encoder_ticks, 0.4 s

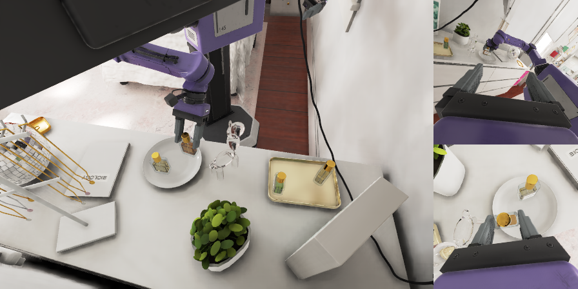R joints 129 73 49 115 31 104 65, 513 -438 105, 32 -47 -82, -83 -55 0, 52. L joints 145 95 45 141 154 46 -61, 348 107 291, 10 -99 -7, -93 -11 35, 94. Torso joints 664. Camera 918 -541 619, -53 27 -80, 53 85 -7
3510,2882,2610,3353,2400,3227,2783,52,3693,3133,2564,3649,3805,2566,1359,94,664

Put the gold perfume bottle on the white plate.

3473,2887,2596,3304,2394,3181,2813,44,3693,3134,2564,3650,3803,2567,1359,94,664
